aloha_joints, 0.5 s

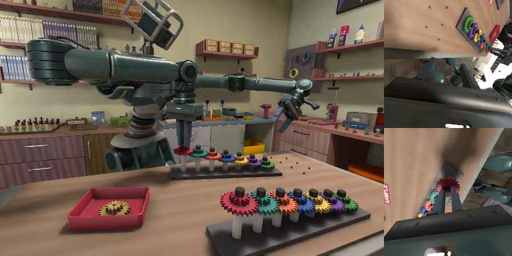R joints 90 56 -90 123 -89 89 -18, 376 -206 117, 0 1 -100, -100 9 0, 15. L joints 89 16 -104 18 141 -104 -25, 585 181 136, -33 -59 -74, -38 -64 67, 60. Torso joints 428. Base. Camera 697 -660 278, -53 82 -20, 84 55 2
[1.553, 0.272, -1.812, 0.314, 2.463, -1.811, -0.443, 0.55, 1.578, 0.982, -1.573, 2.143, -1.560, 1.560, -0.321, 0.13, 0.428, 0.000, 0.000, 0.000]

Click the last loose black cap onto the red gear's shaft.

[1.529, 0.182, -1.818, 0.131, 2.457, -1.880, -0.502, 0.55, 1.523, 0.976, -1.601, 2.127, -1.620, 1.515, -0.330, 0.00, 0.428, 0.000, 0.000, 0.000]
